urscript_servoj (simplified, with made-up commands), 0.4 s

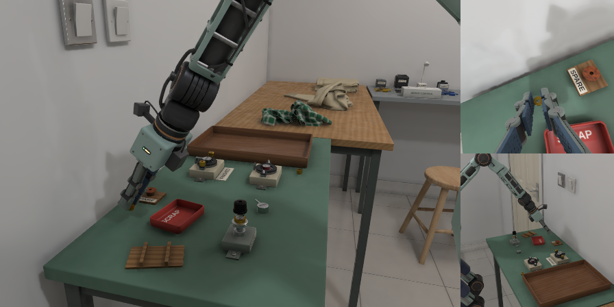R joints -2 41 -2 104 -122 -3 -58, 671 10 54, 54 3 -84, 3 -100 -1, 15. Torso joints 334. Camera 208 522 388, 40 -85 -34, -90 -43 1
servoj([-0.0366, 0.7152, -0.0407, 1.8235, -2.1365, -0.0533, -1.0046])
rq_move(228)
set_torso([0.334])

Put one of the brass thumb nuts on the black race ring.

servoj([0.3396, 0.6113, 0.2194, 2.0012, -2.1754, 0.0489, -1.1078])
rq_move(238)
